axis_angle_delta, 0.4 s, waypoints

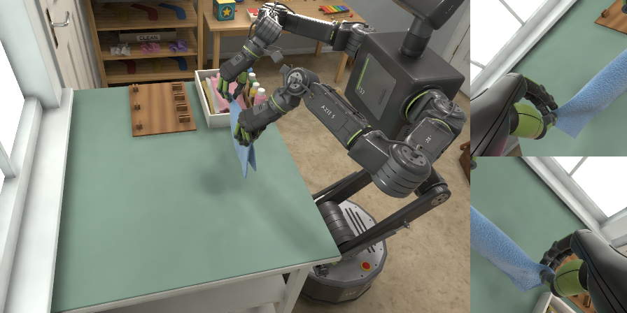R 517 -100 1020, -1 0 -100, 98 18 -1, 2, tips 17 43 122, 23 60 125, 5 59 125, -10 43 56, -22 42 50. L 517 107 1020, -1 0 -100, -99 16 1, 0, tips 17 -44 122, 23 -59 125, 5 -58 125, -10 -43 56, -22 -42 51. Base. Camera 780 803 1682, -22 -68 -70, -97 24 7

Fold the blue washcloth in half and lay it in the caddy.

right position: 0.0 -0.1 0.0; rotation: 0.99 0.10 0.04 0.1; gripper: 0.0; thumb: 0.1 2.0 -0.9; index: -0.2 -1.2 -0.4; middle: 0.0 -1.2 -0.6; ring: 0.0 0.0 0.0; little: 0.0 0.0 0.0
left position: 0.0 -0.1 0.0; rotation: 1.00 -0.03 0.02 0.1; thumb: 0.2 -1.9 -0.9; index: -0.2 1.4 -0.6; middle: 0.0 1.1 -0.6; ring: -0.1 0.0 0.0; little: 0.0 0.0 0.0
base: -1.2 -11.9 0.0
